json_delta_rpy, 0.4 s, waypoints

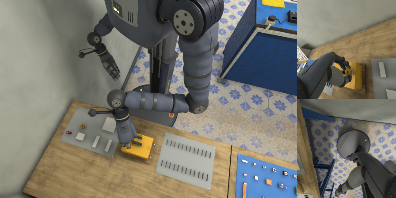R 175 -113 71, 9 92 -37, -8 -36 -93, 96, tips 15 -12 123, 21 106 124, 4 106 125, -13 107 122, -28 104 102. L 388 210 124, 0 0 -100, -53 -85 0, 16, tips 15 -31 124, 24 -62 125, 6 -62 125, -10 -42 56, -22 -41 51. Base. Camera 424 392 847, -31 -30 -90, -68 73 -1

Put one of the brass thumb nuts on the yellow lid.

{"right": {"position": {"x": -0.1, "y": 0.2, "z": 0.0}}, "left": {"position": {"x": 1.1, "y": -1.2, "z": -11.4}, "rotation": {"roll": -0.4, "pitch": -0.3, "yaw": 0.0}, "grip": 0.01, "thumb": {"thumb_x": 1.9, "thumb_y": -13.9, "thumb_z": -4.1}, "index": {"index_x": -1.4, "index_y": 7.5, "index_z": -2.5}, "middle": {"middle_x": -0.4, "middle_y": 6.0, "middle_z": -2.0}, "ring": {"ring_x": -0.2, "ring_y": -0.3, "ring_z": -0.2}, "little": {"little_x": 0.5, "little_y": 0.0, "little_z": -0.1}}, "base": {"forward": 0.0, "left": 0.1, "turn_left": 0.0}}
